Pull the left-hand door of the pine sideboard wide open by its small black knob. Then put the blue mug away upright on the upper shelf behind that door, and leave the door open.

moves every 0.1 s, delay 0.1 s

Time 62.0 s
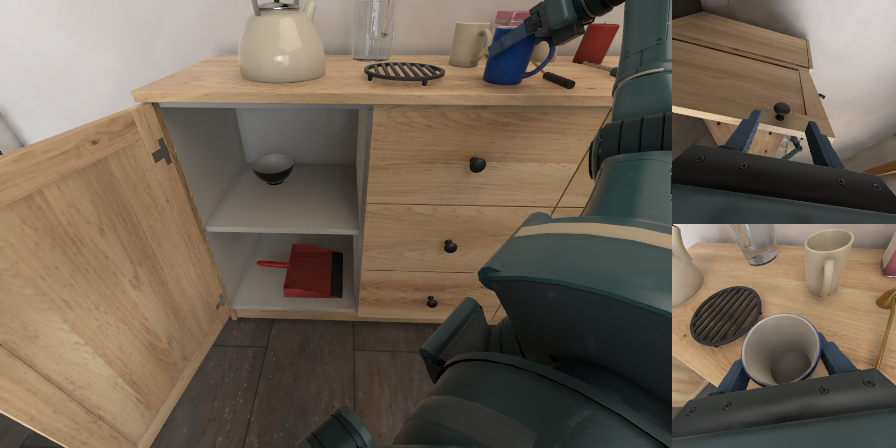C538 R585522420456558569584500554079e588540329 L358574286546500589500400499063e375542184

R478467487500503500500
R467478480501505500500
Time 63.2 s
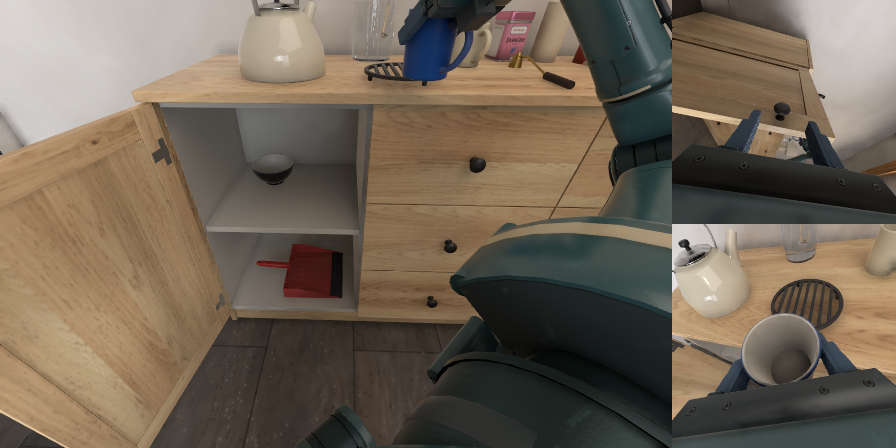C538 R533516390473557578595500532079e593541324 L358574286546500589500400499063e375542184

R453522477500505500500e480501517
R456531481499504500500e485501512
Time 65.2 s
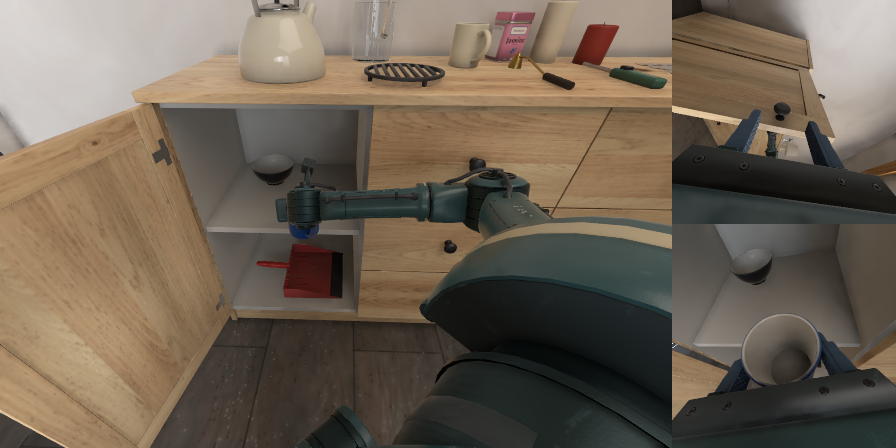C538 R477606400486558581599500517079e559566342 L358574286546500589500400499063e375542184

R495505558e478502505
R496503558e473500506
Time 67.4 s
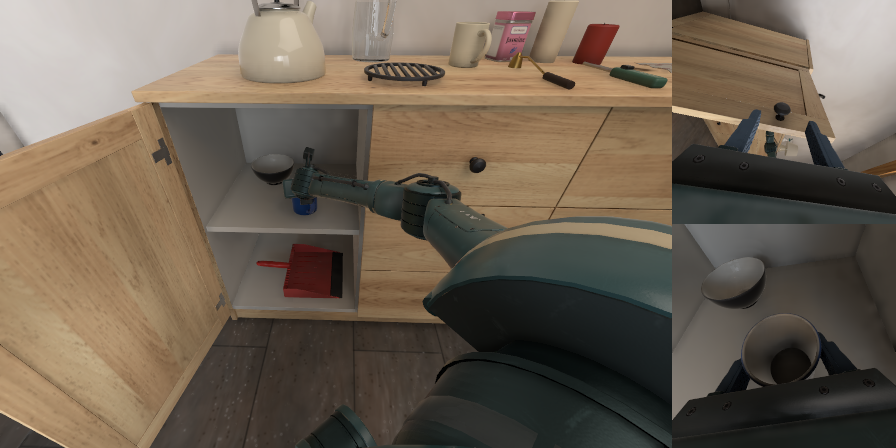C538 R474617439486558581599501517079e536570345 L358574286546500589500400499063e375542184

R500506500
R500499500
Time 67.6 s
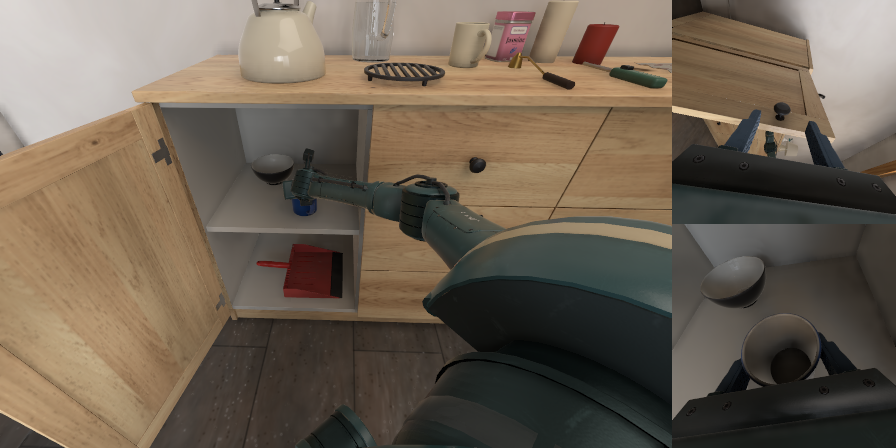C538 R474618439486557581599501517079e535571345 L358574286546500589500400499063e375542184

R500499499
hold
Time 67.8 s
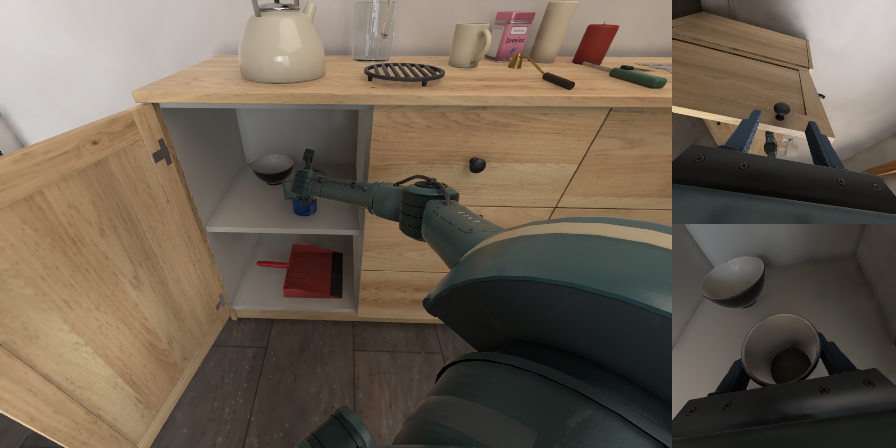C538 R474618439486558581599501517079e535571344 L358574286546500589500400499063e375542184

hold
hold
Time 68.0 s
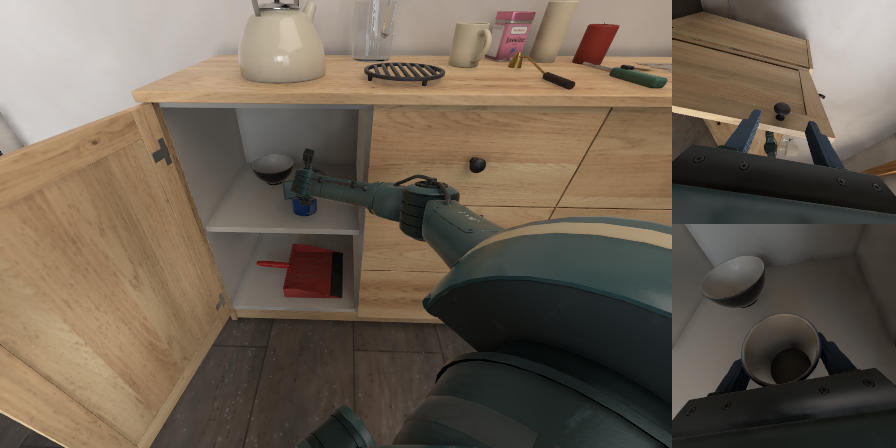C538 R474618439486558581599501517079e535571345 L358574286546500589500400499063e375542184

hold
R500499500500500500515
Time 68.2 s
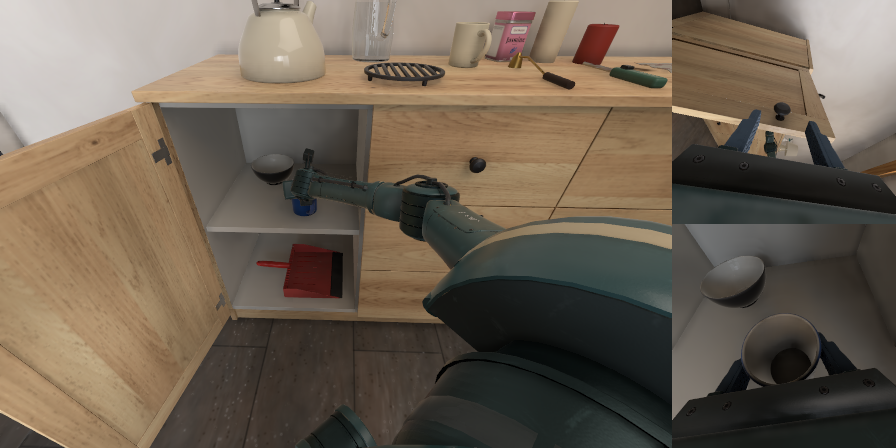C538 R474618439486558581599501517079e535571345 L358574286546500589500400499063e375542184

R500500500
hold
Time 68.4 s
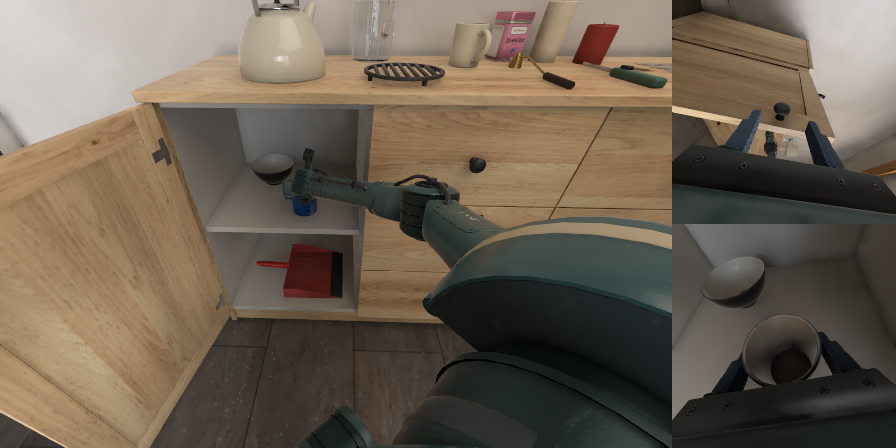C538 R474617439486557581599501517089e535571345 L358574286546500589500400499063e375542184

hold
R500500500500500499516
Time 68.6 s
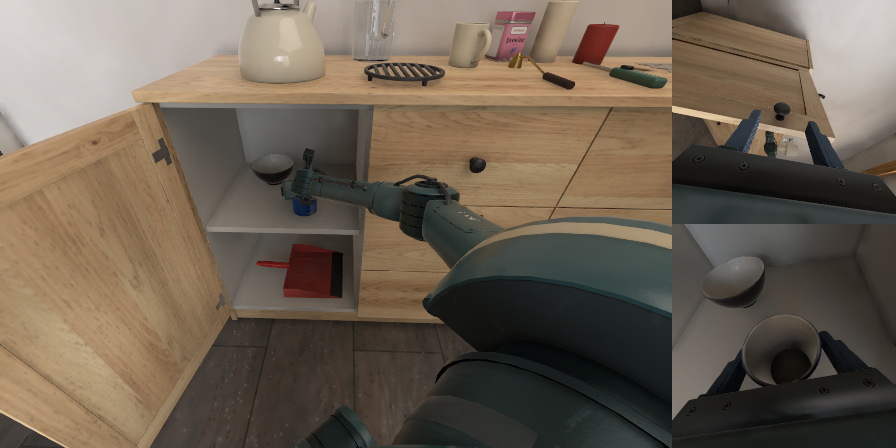C538 R474617439486558581599501517094e535571345 L358574286546500589500400499063e375542184

R501496494
R503489484
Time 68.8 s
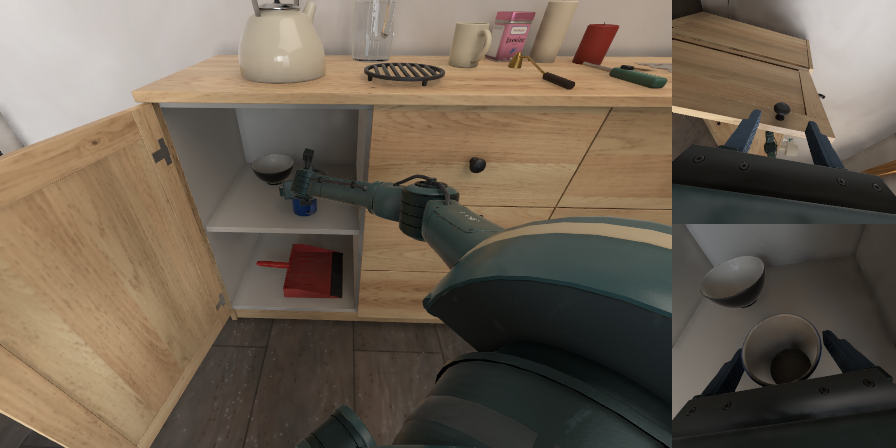C538 R474617439487558581599500517107e535571345 L358574286546500589500400499063e375542184

R505482472
R506478461
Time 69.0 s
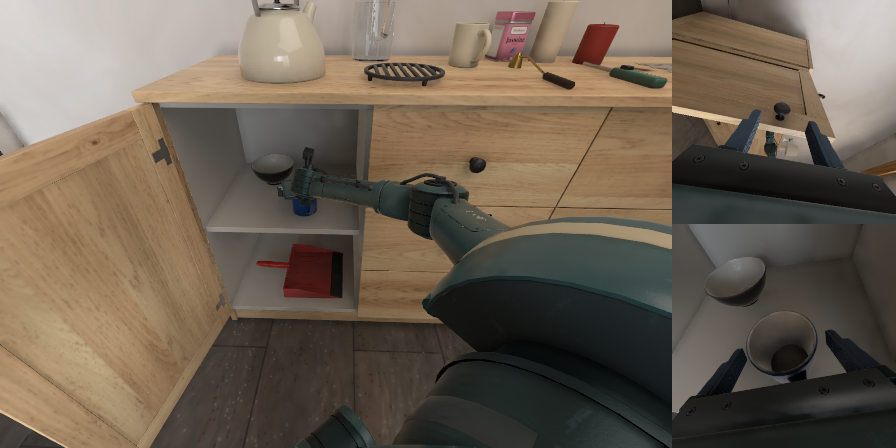C538 R475615435487558581599500517110e539570345 L358574286546500589500400499063e375542184

R506477453
R506481447
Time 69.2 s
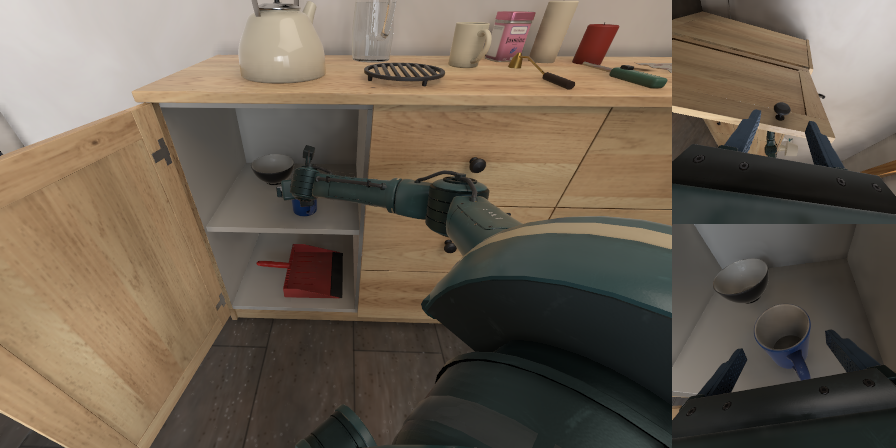C538 R476610426486557581599500517110e546569345 L358574286546500589500400499063e375542184

R504486446e525492497
R503489446
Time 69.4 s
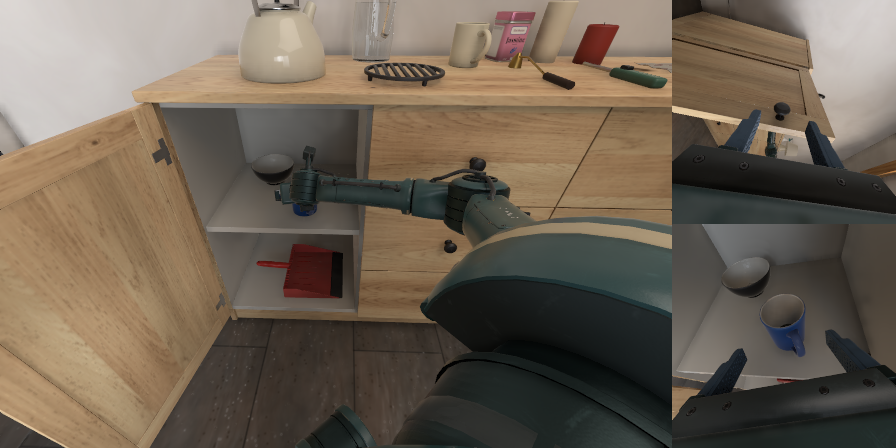C538 R477606415486557581599500517110e553567344 L358574286546500589500400499063e375542184

R503492452500501501500
R503495461
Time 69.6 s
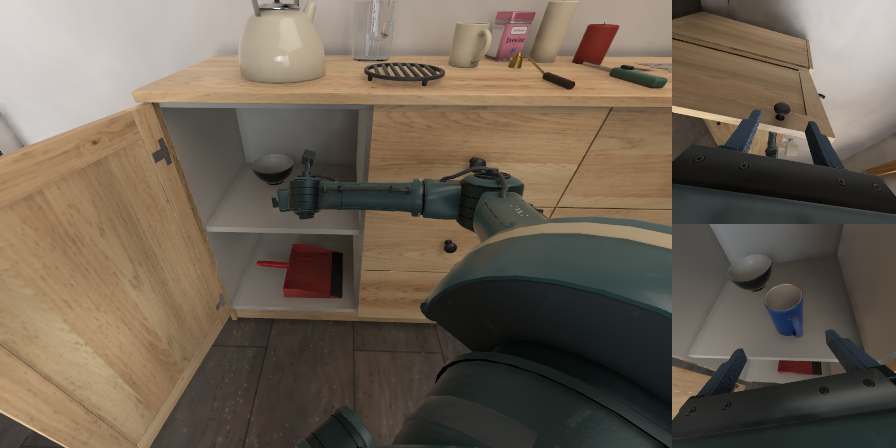C538 R478604403486557581599500517110e557566343 L358574286546500589500400499063e375542184

R502497476
R500498489
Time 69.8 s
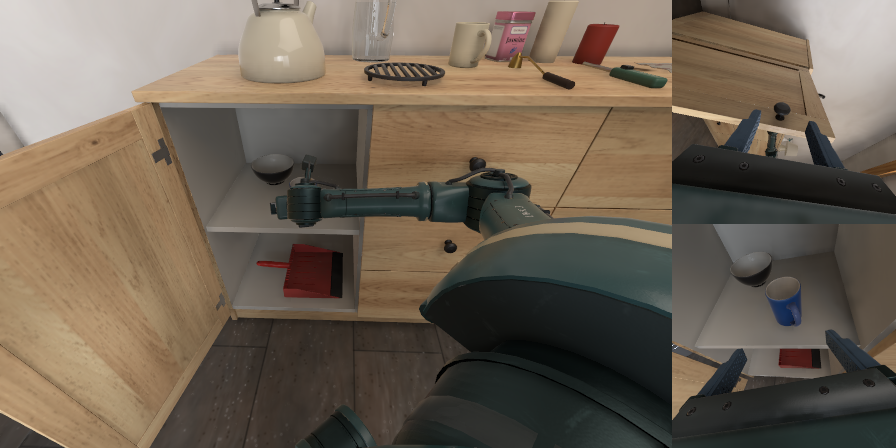C538 R478603396486557581599501516110e559566342 L358574286546500589500400499063e375542184

hold
hold
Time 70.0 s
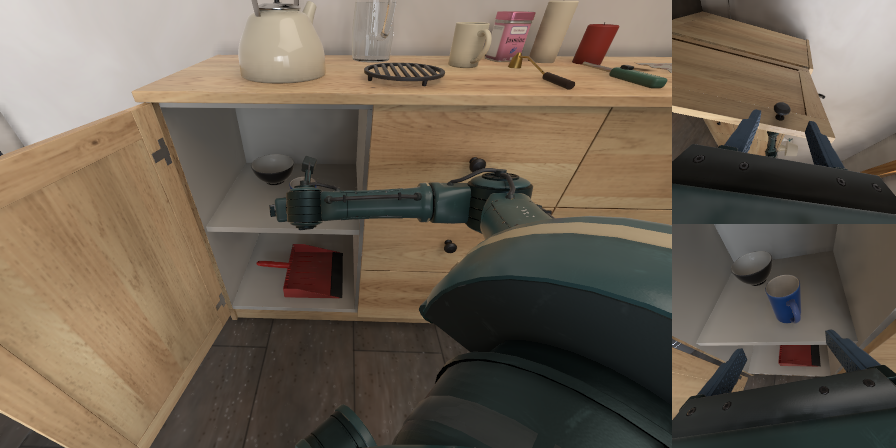C538 R478602395487557581599500516110e560566342 L358574286546500589500400499063e375542184

hold
hold
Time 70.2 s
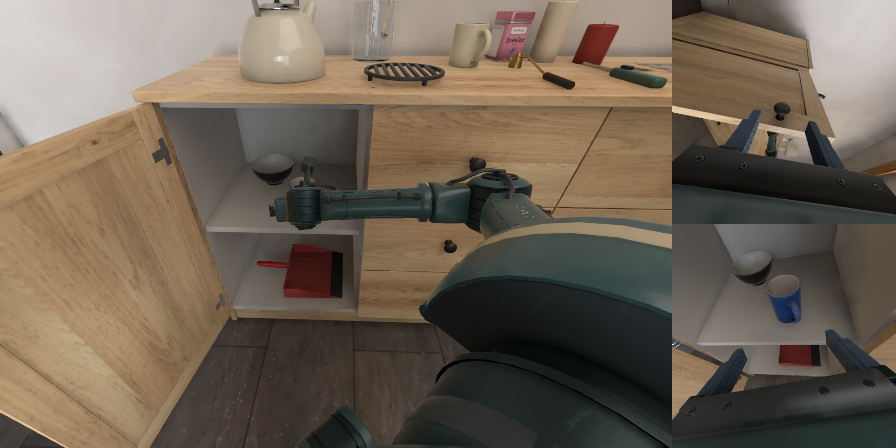C538 R478602395487557581599500516110e560566342 L358574286546500589500400499063e375542184

hold
R500501500
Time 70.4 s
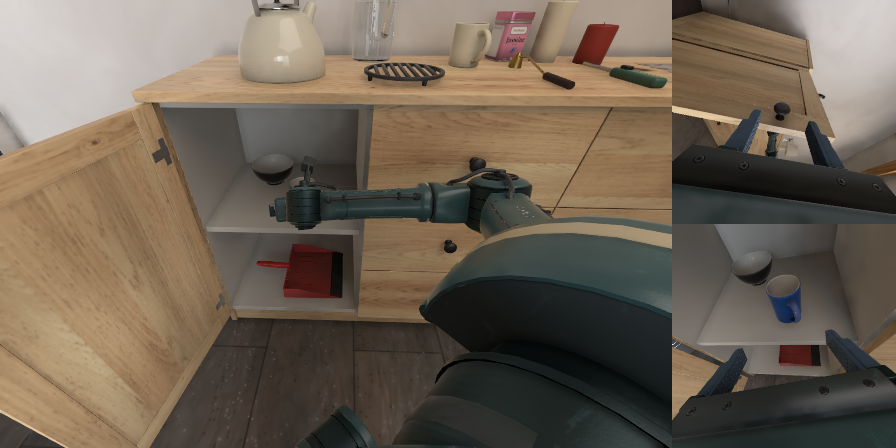C538 R478602395487557581599500516110e560566342 L358574286546500589500400499063e375542184

hold
hold
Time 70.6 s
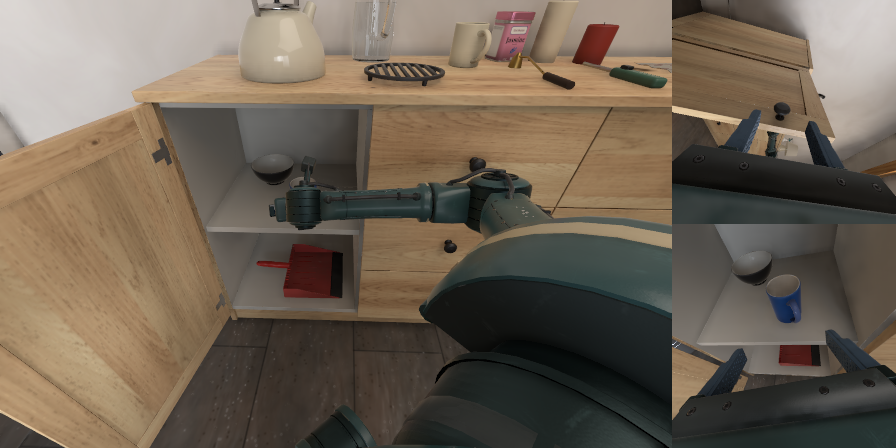C538 R478603395487557581599500516110e560566342 L358574286546500589500400499063e375542184

hold
hold
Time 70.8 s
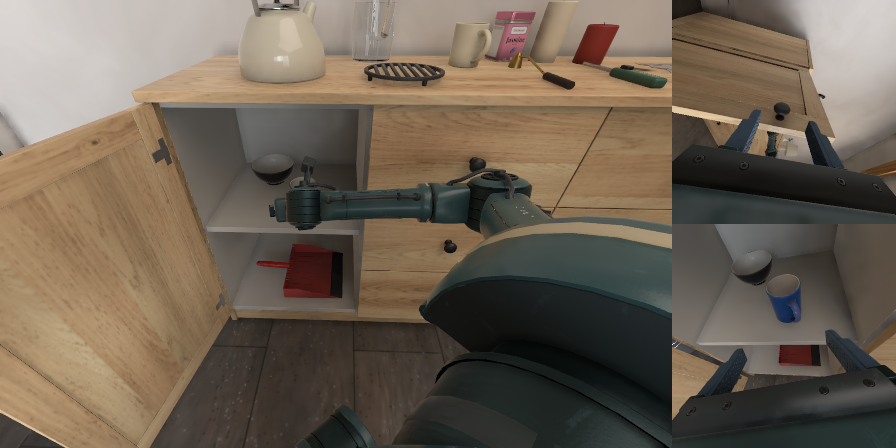C538 R478603395487557581599500516110e560566342 L358574286546500589500400499063e375542184

hold
hold
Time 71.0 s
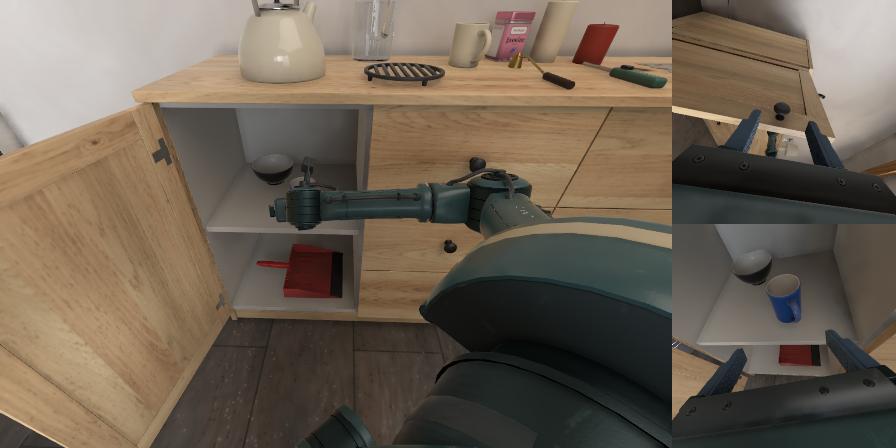C538 R478603395487557581599500516110e560566342 L358574286546500589500400499063e375542184

hold
hold
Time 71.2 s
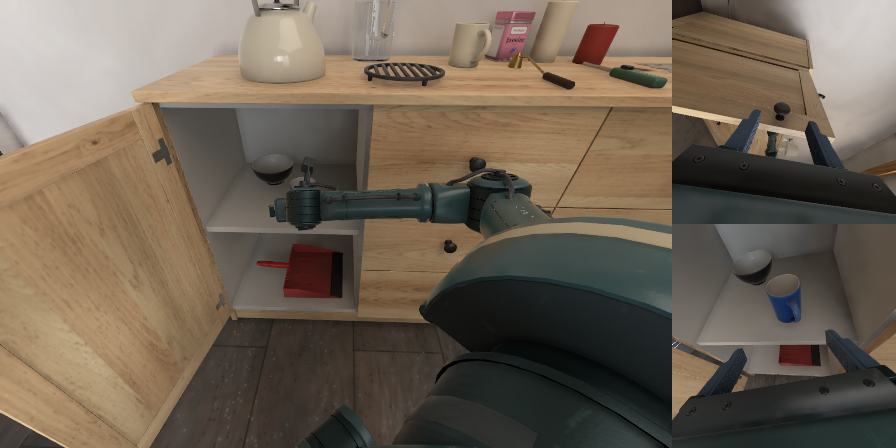C538 R478603395487557581599500516110e560566342 L358574286546500589500400499063e375542184

hold
hold
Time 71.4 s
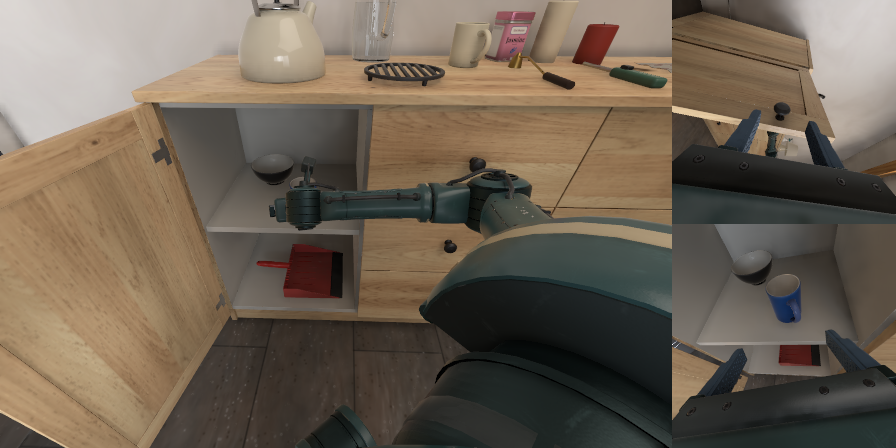C538 R478603395487557581599500516110e560566342 L358574286546500589500400499063e375542184

hold
hold
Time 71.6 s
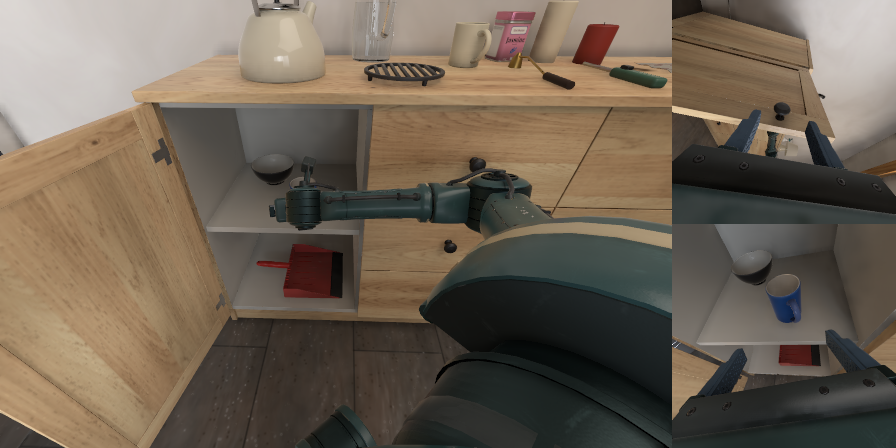C538 R478603395487557581599500516110e560566342 L358574286546500589500400499063e375542184

hold
hold
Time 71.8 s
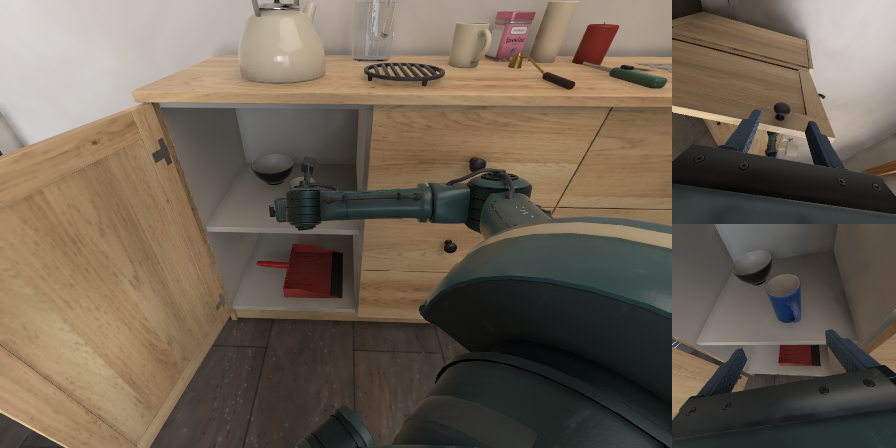C538 R478603395487557581599500516110e560566342 L358574286546500589500400499063e375542184

hold
hold
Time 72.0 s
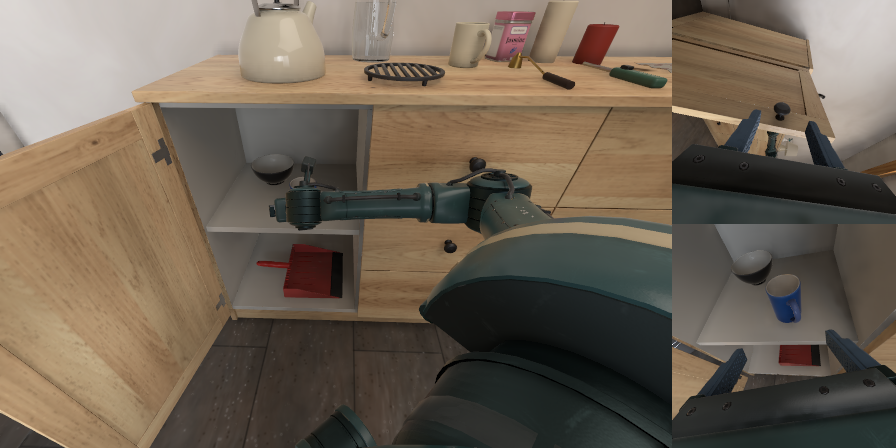C538 R478603395487557581599500516110e560566342 L358574286546500589500400499063e375542184

done
